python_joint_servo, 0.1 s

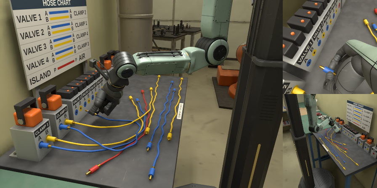R joints -33 -7 100 -28 -78 139, 500 153 48, 52 38 -77, 6 -91 -41, 0, tips 22 42 128, 24 69 131, 8 54 75, -14 52 67. Torso joints 830. Base. Camera 154 866 462, 19 -90 -39, -98 -21 0
arm.servo_j([-0.581, -0.121, 1.737, -0.483, -1.364, 2.424])
arm.gripper.move(0.000)
arm.move_thumb(0.022, 0.042, 0.128)
arm.move_index(0.024, 0.069, 0.131)
arm.move_middle(0.008, 0.054, 0.075)
arm.move_ring(-0.014, 0.052, 0.067)
torso.move(0.830)
base.move(0.000, 0.000, 0.000)

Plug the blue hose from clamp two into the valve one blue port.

arm.servo_j([-0.579, -0.122, 1.739, -0.480, -1.363, 2.422])
arm.move_thumb(0.025, 0.051, 0.125)
arm.move_index(0.026, 0.058, 0.124)
arm.move_middle(0.008, 0.055, 0.074)
arm.move_ring(-0.014, 0.053, 0.066)
